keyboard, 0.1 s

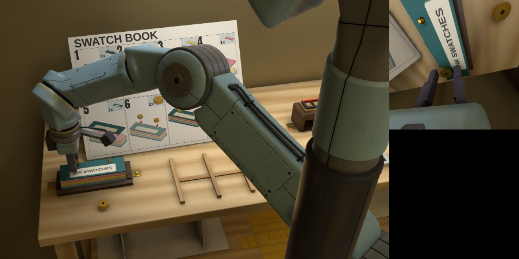R -276 708 774, 0 100 0, 13 0 -99, 31. Base. Camera 763, 0 62 79, 100 0 0

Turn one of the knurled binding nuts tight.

> d3 w1 q11
